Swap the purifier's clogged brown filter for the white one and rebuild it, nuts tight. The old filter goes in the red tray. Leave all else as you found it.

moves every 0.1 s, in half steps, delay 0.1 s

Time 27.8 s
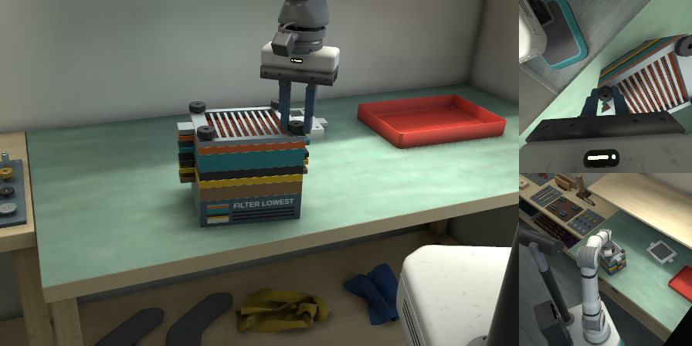C526 R519588461500600501400500509026e585481415

R499500502500380500500
R499500502500380500500
R498500501500380500500
R498500501500380500500
R498500501500382500500
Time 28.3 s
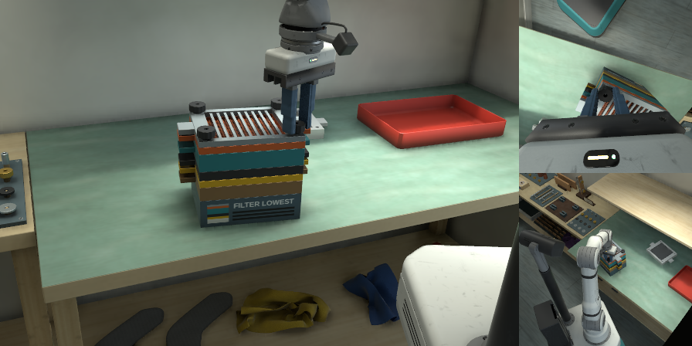C526 R519588461500600501443500418026e585481415

R498500501500382500500
R498500501500380500500
R496500501500380500500
R496500499500382500500
R496500499500382500500
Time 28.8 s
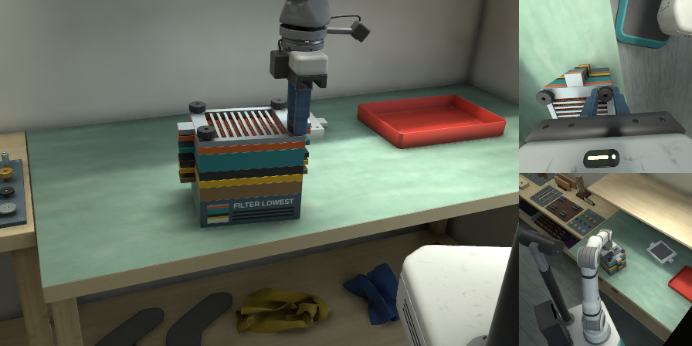C526 R519587461500600500542500409026e585481415

R496500499500380500500
R498500499500380500500
R499500498500380500500
R499500498500380500500
R499500498500382500500
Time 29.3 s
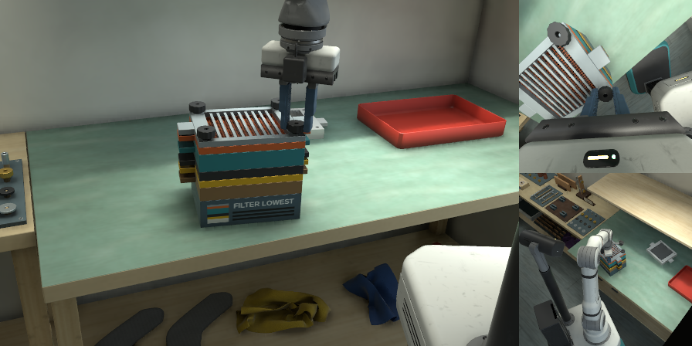C526 R519587461500600500600500491026e584481415

R499500498500382500500
R501500498500390500510
R501500498500428500500
R501500498500470500500
hold
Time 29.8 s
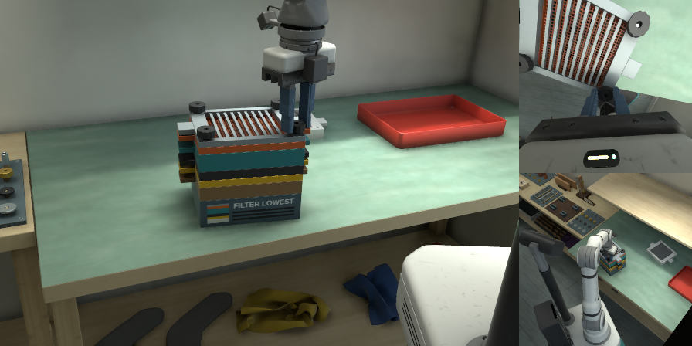C526 R519587461500600500574500567036e584481415

hold
hold
R500500500500546500500
R500500500500592500500
R500500500500616500500
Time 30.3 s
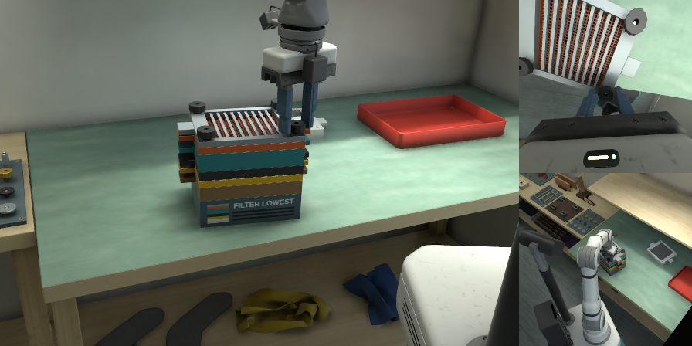C526 R519588461500600500590500543036e584481415

R500500500500618500500
R500500500500618500500
R500500500500618500500
R500500500500618500500
R500500500500618500500
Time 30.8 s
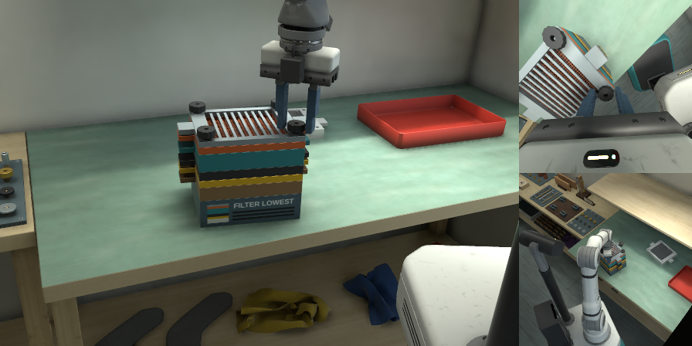C526 R519588461500600500582500443036e584481415

R500500500500618500500
R500498500500618500500
R500498500500616500500
R500500500500616500500
R500500500500618500500
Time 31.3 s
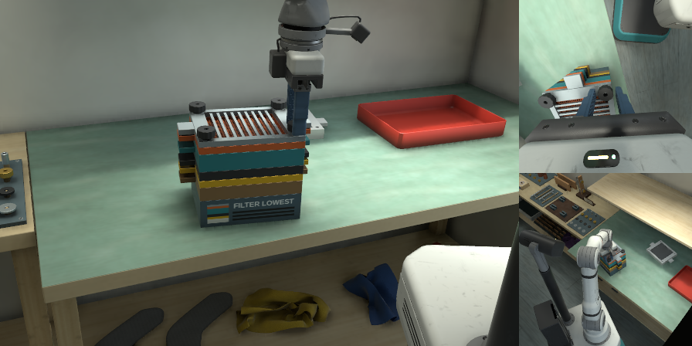C526 R519587461500600501493501400036e585481415

R500500500500618500500
R500500500500618500500
R500500500500618500500
R500500500500618500500
R500498500500618500500
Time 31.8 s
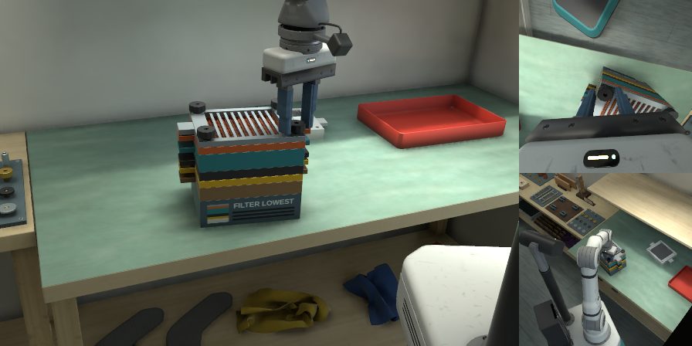C526 R519588461500600501410500456036e584481415

R500500500500618500500
R500500500500618500500
R502500501500618500500
R500500500500616500500
R500500500500616500500
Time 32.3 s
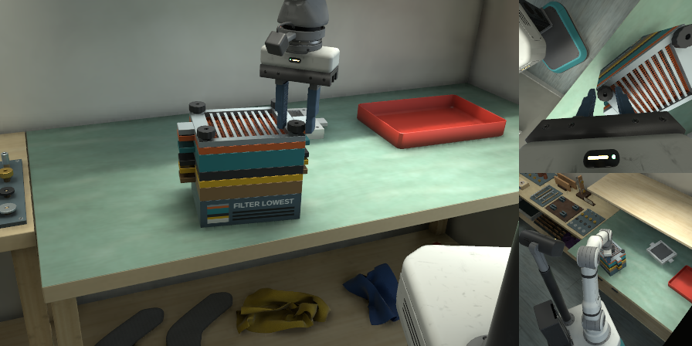C526 R519588461500600501417500555036e584481415

R500500500500618500500
R500498500500618500500
R500498500500618500500
R500500500502618501500
R502500499502610501500
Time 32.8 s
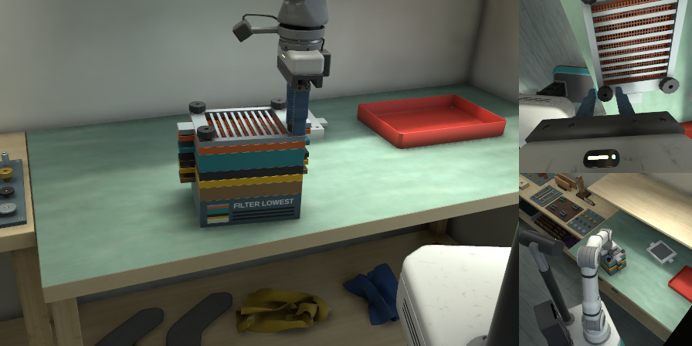C526 R519588461500600500506500600036e584481415

R501500498500572500500
hold
hold
R500500500500500500482
hold
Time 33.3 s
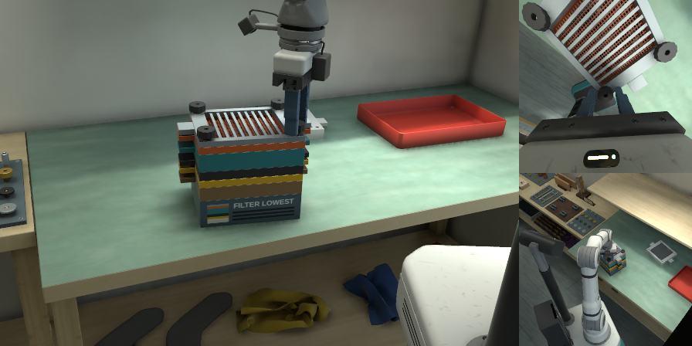C526 R519588461500600500537500593036e584481415

hold
hold
hold
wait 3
R500500500500454500500
R500500500500406500500
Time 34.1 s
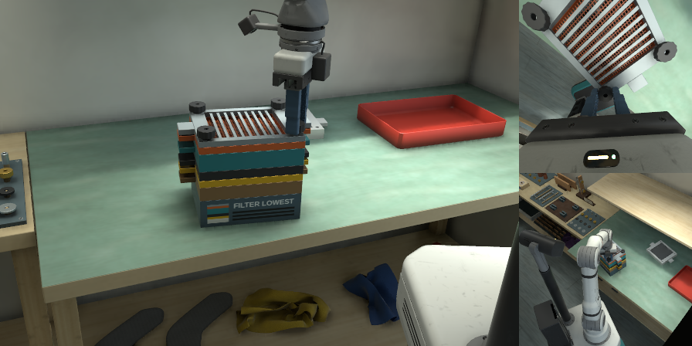C526 R519588461500600500535500594026e584481415

R500500500500384500500
R500500500500384500500
R500500500500382500500
R500500500500382500500
R500500500500382500500
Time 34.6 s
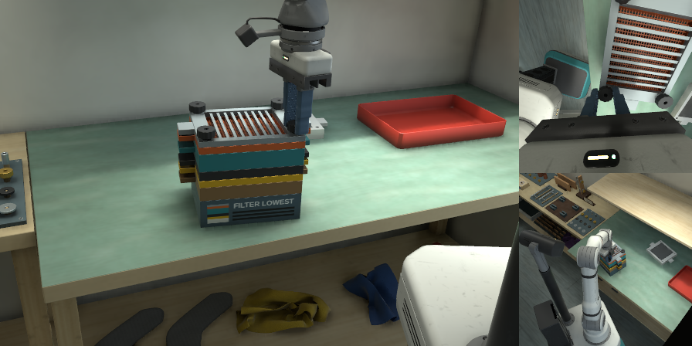C526 R519588461500600501439500579026e584481415

R500500500500382500500
R499500502498382499500
R499500502498382499500
R499500502500382500500
R499500502500382500500
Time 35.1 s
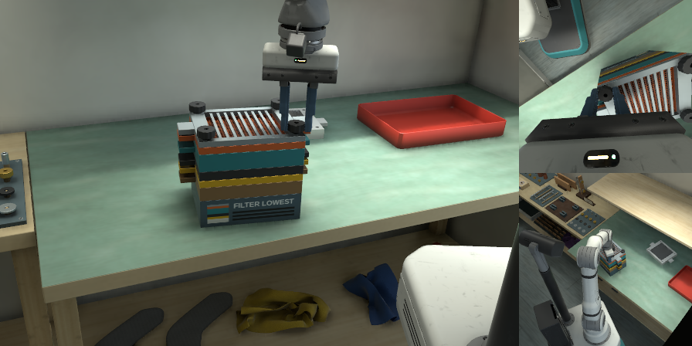C526 R519587461500600501401500487026e585481415

R499500502500382500500
R499500502500382500500
R499500502500382500500
R499500502500382500500
R498500501500382500500
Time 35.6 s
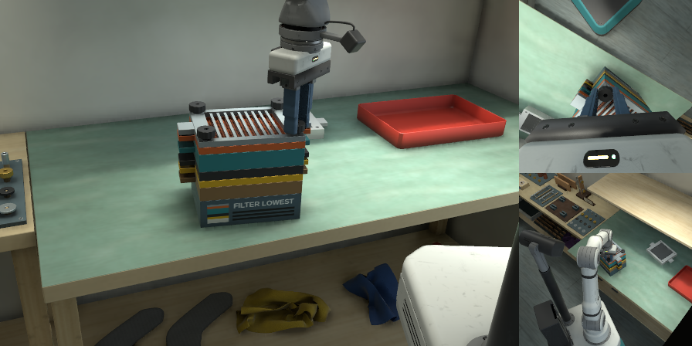C526 R519587461500600500462500408026e585481415

R498500501500382500500
R498500499500382500500
R498498499500382500500
R498500499500382500500
R498500499500384500500
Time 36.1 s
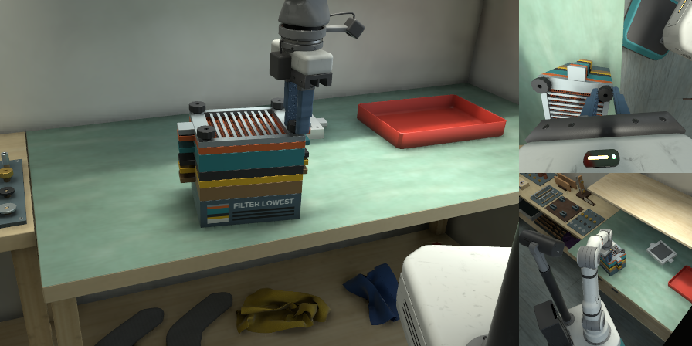C526 R519587461500600500560500420026e584481415

R498500499500384500500
R498500499500382500500
R500498500499382502500
R500498500499382502500
R500500500500382500500
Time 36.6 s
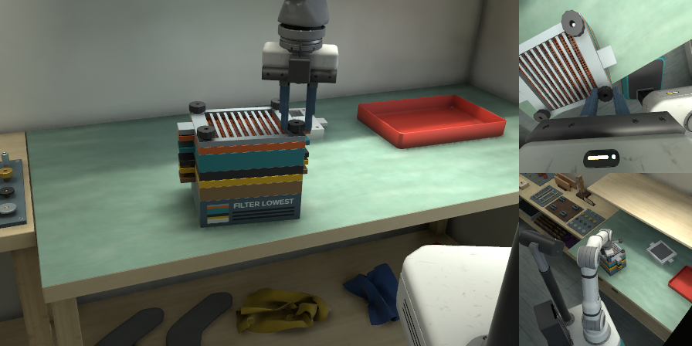C526 R519587461500600500599500511026e585481415

R500500500500390500510
R500500500500428500509
R500500500500470500500
hold
hold
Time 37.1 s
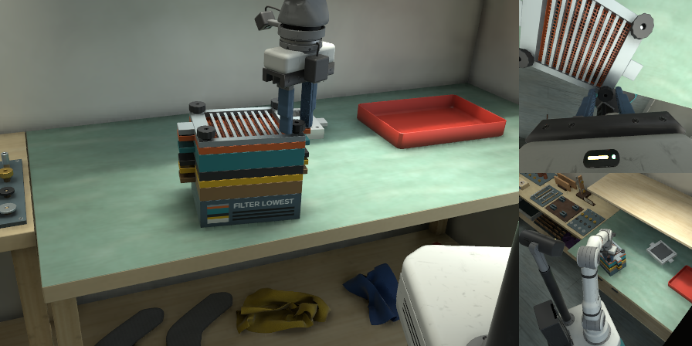C526 R519587461500600501573499568035e584481415

hold
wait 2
R500498500500546500500
R500498500500594500500
R500500500500616500500
R500500500500618500500
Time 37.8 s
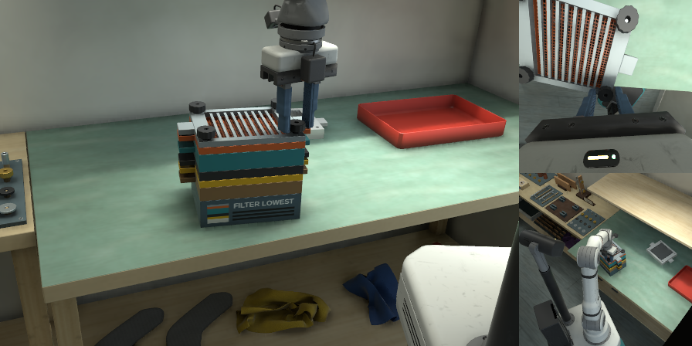C526 R519587461500600501594500533035e584481415

R501500498500618500500
R501500498500618500500
R500500500500618500500
R500500500500618500500
R500498500500618500500
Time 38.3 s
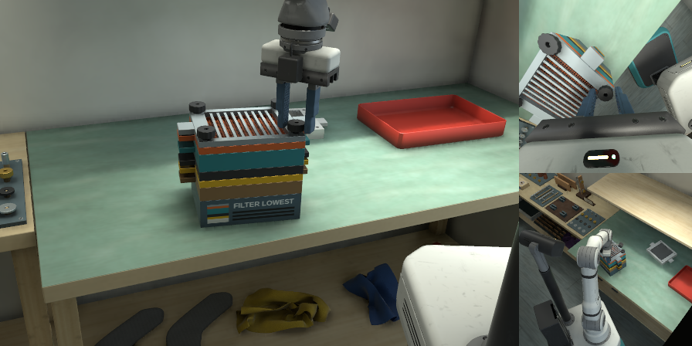C526 R519587461500600500576500435035e584481415

R500498500500616500500
R500500500500616500500
R502500501500618500500
R502500501500618500500
R500498500500618500500
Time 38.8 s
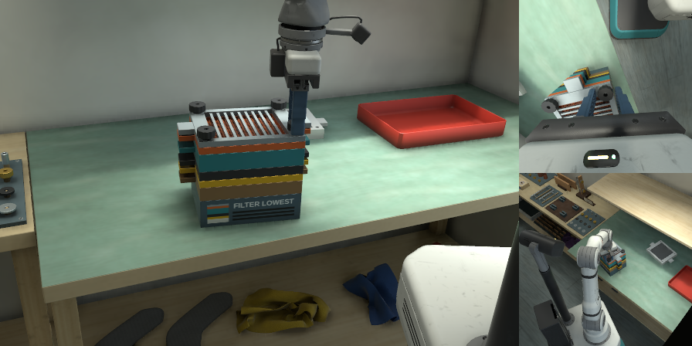C526 R519587461500600500482500402035e585481415

R500500500501618498500
R500500500500618500500
R500500500500618500500
R500500500500618500500
R500500500500618500500
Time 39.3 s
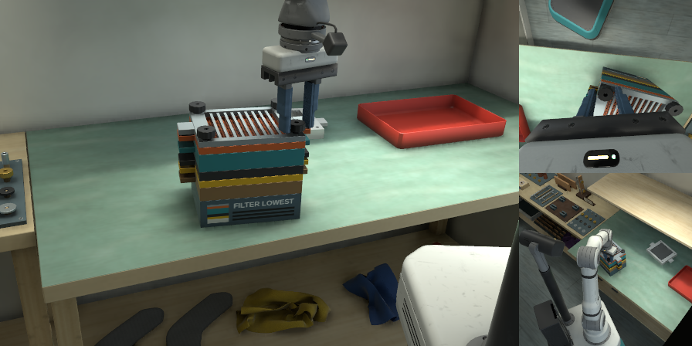C526 R519587461500600501406500466035e584481415

R500500500500618500500
R500498500500616500500
R500498500500616500500
R500500500500618500500
R501500498500618500500
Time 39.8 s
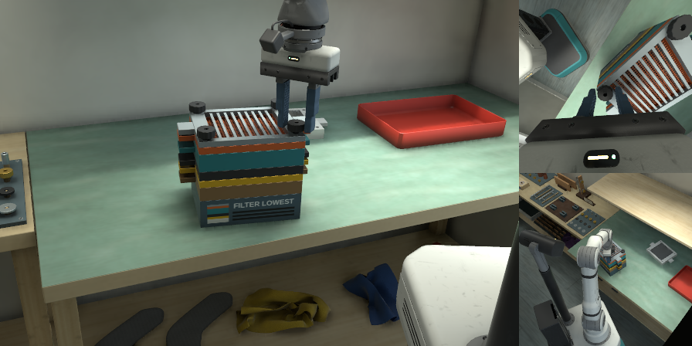C526 R519587461500600500423500563035e585481415

R500500500502618501500
R500500500502618501500
R500500500500618500500
R500500500500610500500
R500500500500572500500
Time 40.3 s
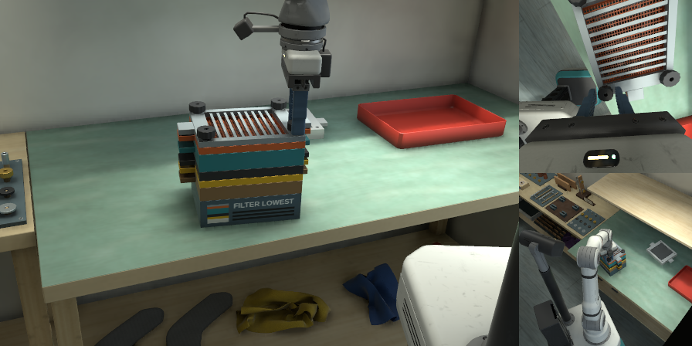C526 R519587461500600500516500599035e585481415

hold
hold
R500498500500500500483
hold
hold
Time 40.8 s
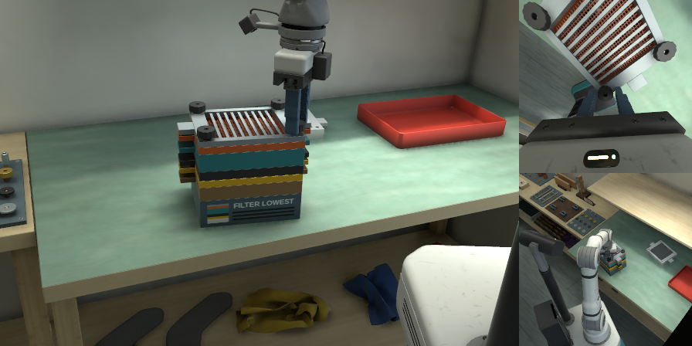C526 R519587461500600500537500593031e585481415

hold
hold
hold
R500500500500454500500
R500500500500406500500
R500500500500384500500
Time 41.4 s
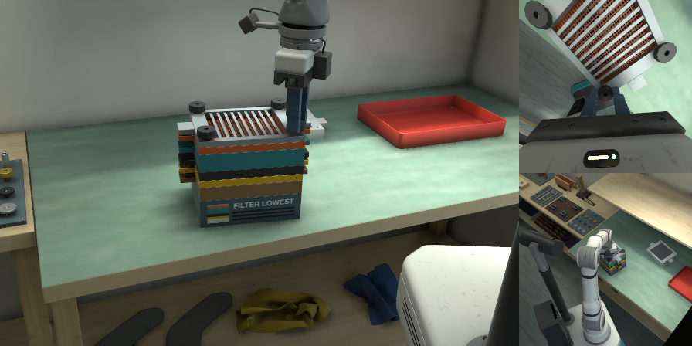C526 R519587461500600500517500599026e585481415

R500500500500384500500
R500500500500382500500
R500500500500382500500
R500500500500382500500
R500500500500382500500
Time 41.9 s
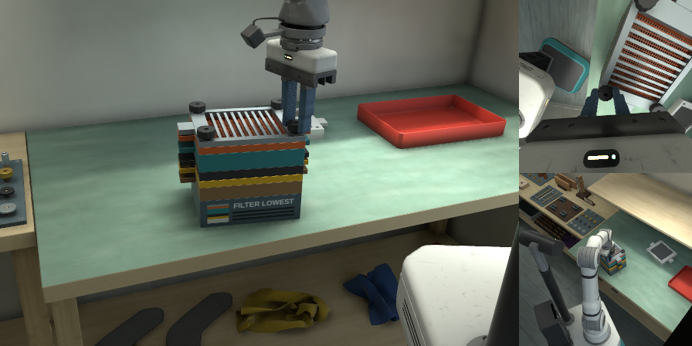C526 R519587461500600501424500565026e585481415

R500500500500382500500
R500500500500382500500
R500500500500382500500
R500500500500382500500
R500500500500382500500
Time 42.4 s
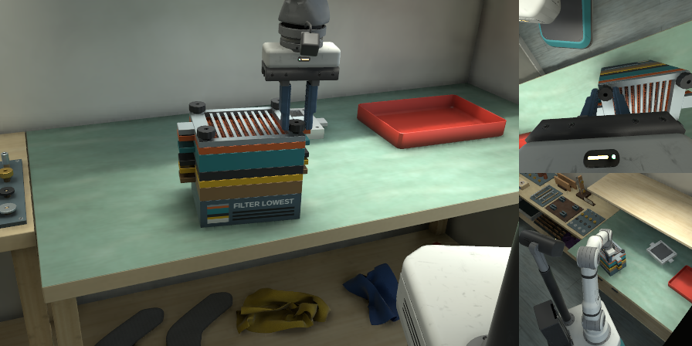C526 R519587461500600501406500467026e585481415

R500500500501382498500
R500500500501382498500
R500500500500382500500
R500500500500382500500
R500500500500382500500
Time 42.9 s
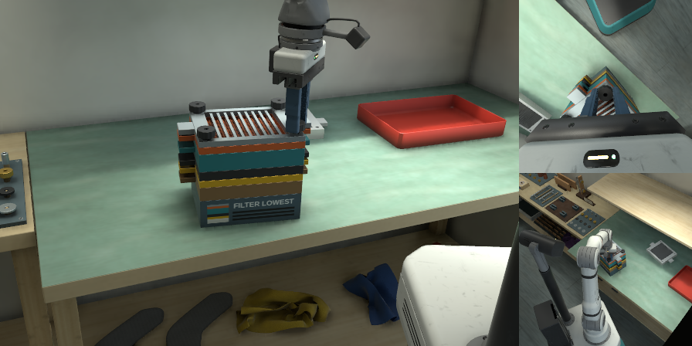C526 R519587461500600501481501402026e585481415

R500500500500382500500
R500500500500382500500
R500500500500382500500
R500500500500382500500
R500500500500382500500
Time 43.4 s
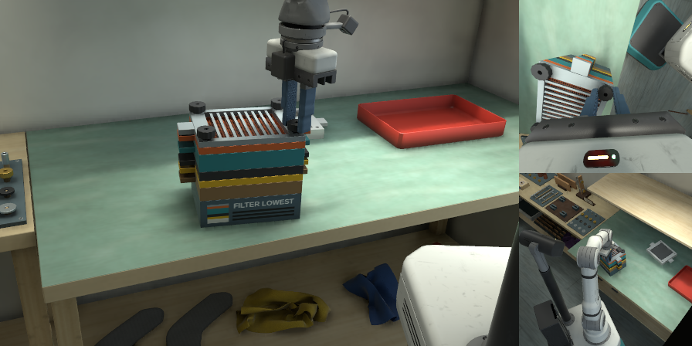C526 R519587461500600500576500434026e585481415

R500500500500382500500
R500500500500382500500
R500500500500382500500
R500500500500384500500
R500500500500390500510
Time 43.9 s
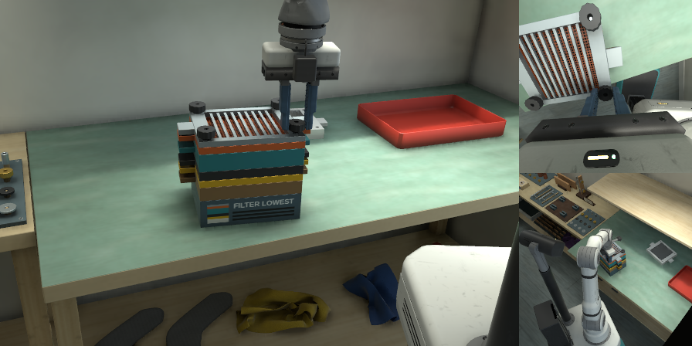C526 R519587461500600500595500532026e585481415

R500500500500428500509
hold
hold
hold
R500500500500500500500
hold
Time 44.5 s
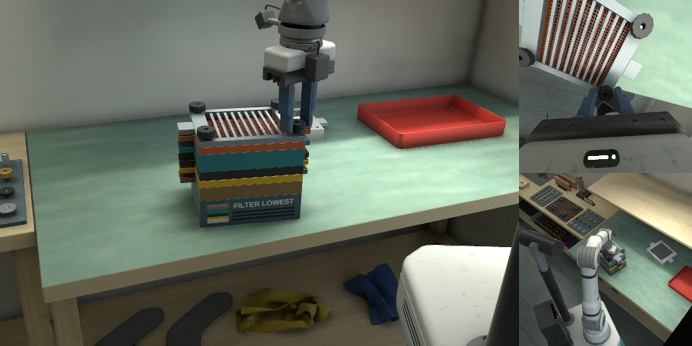C526 R519587461500600501573499568035e585481415

hold
R500500500500546500500
R500500500500592500500
R500500500500616500500
R500500500500618500500
R500500500502618501500
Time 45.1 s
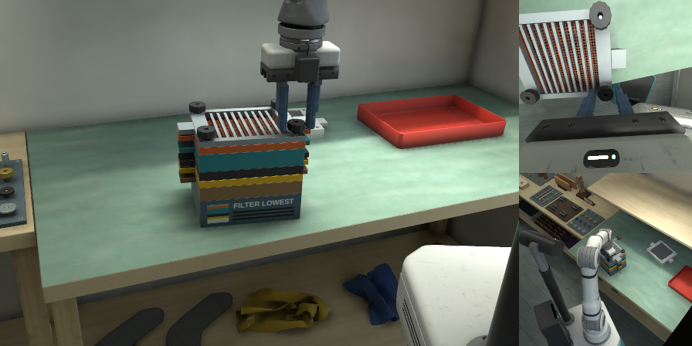C526 R519587461500600500600500502035e585481415

R500500500502618501500
R500498500500618500500
R500498500500618500500
R500500500500618500500
R500500500500616500500
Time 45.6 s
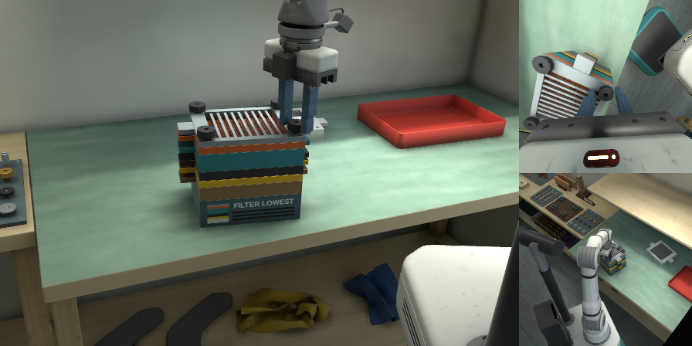C526 R519587461500600501552501415035e585481415

R500500500500618500500
R500500500502618501500
R500500500502618501500
R500500500500618500500
R500500500500618500500
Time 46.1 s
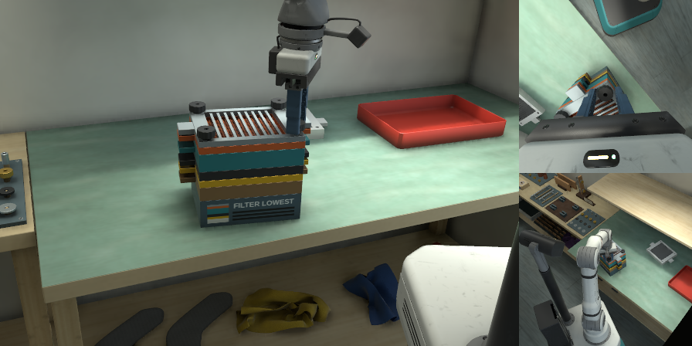C526 R519587461500600501453501412035e585481415

R500500500500616500500
R502498501500616500500
R502500501500618500500
R500500500502618501500
R500500500502618501500
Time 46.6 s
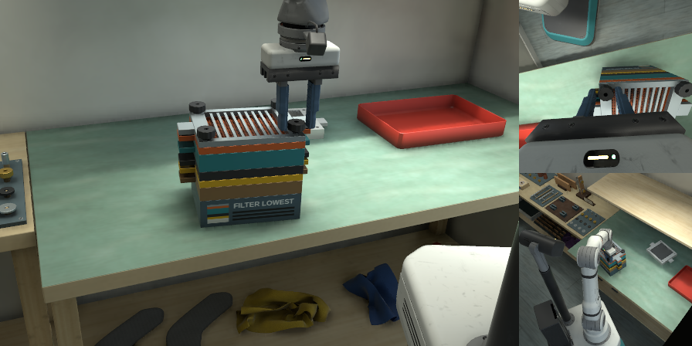C526 R519587461501600501400501496035e584481415

R500500500499618502500
R500500500499618502500
R500500500500618500500
R501498498500618500500
R500500500500618500500
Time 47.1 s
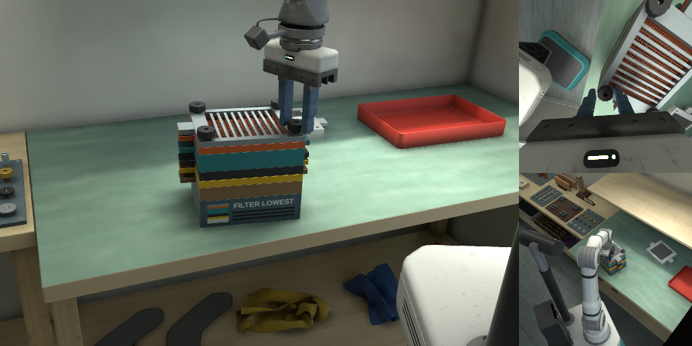C526 R519587461500600500446500584035e585481415

R500500500502618501500
R500500500500618500500
R500500500500610500500
R500500500500570500500
R500500500500528500500
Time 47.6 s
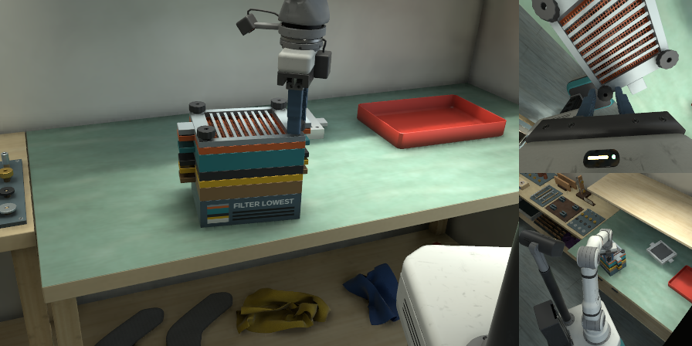C526 R519587461500600500535500594035e585481415

hold
R500498500500500500483
hold
hold
hold
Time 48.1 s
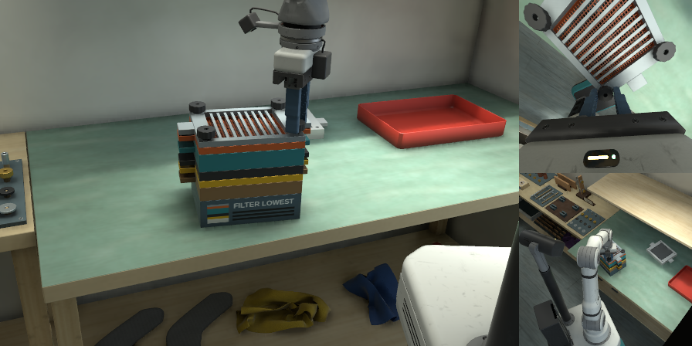C526 R519587461500600500537500593027e585481415

hold
hold
hold
R500500500500500500490
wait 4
R500500500500458500500
R500500500500416500500
R500500500500394500500
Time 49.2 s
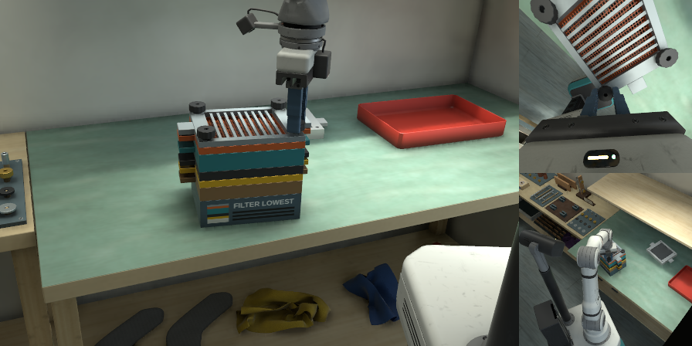C526 R519587461500600500510500600026e585481415

R500500500500394500500
R500500500500394500500
R500500500500394500500
R500500500500394500500
R500500500500394500500
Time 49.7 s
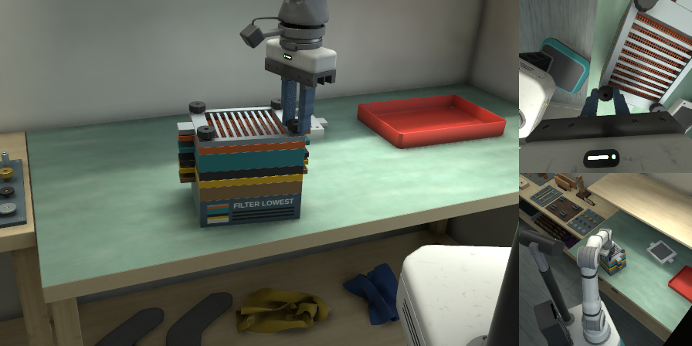C526 R519587461500600501425500567026e585481415

R500500500500394500500
R500500500500394500500
R499500502500394500500
R499500502500392500500
R499500502500392500500
